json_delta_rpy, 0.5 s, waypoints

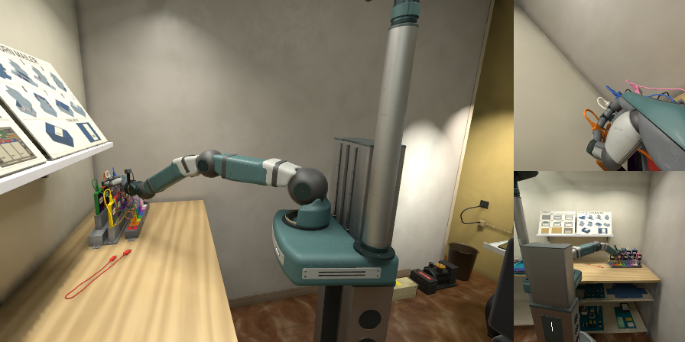R 860 -408 212, 99 13 -4, 14 -99 5, 0, tips 19 35 106, 19 57 108, 7 45 63. Base. Camera 251 696 501, -6 -98 -20, -100 6 3

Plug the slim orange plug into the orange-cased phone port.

{"arm": {"position": {"x": 2.5, "y": 0.1, "z": -6.2}, "rotation": {"roll": 0.2, "pitch": 0.2, "yaw": 0.0}, "thumb": {"thumb_x": -0.4, "thumb_y": 9.9, "thumb_z": -4.9}, "index": {"index_x": 1.3, "index_y": -9.0, "index_z": -5.0}, "middle": {"middle_x": 0.0, "middle_y": 0.0, "middle_z": 0.4}}}
